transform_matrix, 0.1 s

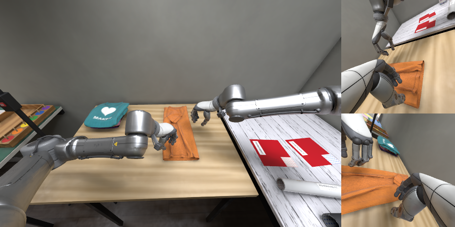R 612 -169 97, 2 2 -100, 66 75 4, 28, tips 15 29 135, 25 72 135, 6 73 136, -11 73 131. L 483 -1 78, 0 0 -100, -69 73 0, 28, tips 15 -29 134, 25 -73 135, 7 -73 135, -11 -73 131. Base. Camera 140 -3 559, 76 -2 -65, -3 -100 0
right matrix: -0.752 0.658 0.025 0.612 0.659 0.752 0.025 -0.169 -0.002 0.035 -0.999 0.097; gripper: 0.028; thumb: 0.015 0.029 0.135; index: 0.025 0.072 0.135; middle: 0.006 0.073 0.136; ring: -0.011 0.073 0.131
left matrix: -0.726 -0.688 -0.001 0.483 -0.688 0.726 -0.005 -0.001 0.004 -0.003 -1.000 0.078; gripper: 0.028; thumb: 0.015 -0.029 0.134; index: 0.025 -0.073 0.135; middle: 0.007 -0.073 0.135; ring: -0.011 -0.073 0.131
base: 0.000 0.000 0.000

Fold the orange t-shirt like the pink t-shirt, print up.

right matrix: -0.663 0.748 0.018 0.584 0.748 0.663 0.023 -0.164 0.005 0.029 -1.000 0.093; thumb: 0.015 0.028 0.135; index: 0.025 0.073 0.135; middle: 0.006 0.073 0.135
left matrix: -0.640 -0.768 -0.001 0.484 -0.768 0.640 0.000 0.002 0.000 0.001 -1.000 0.076; gripper: 0.029; ring: -0.011 -0.074 0.131
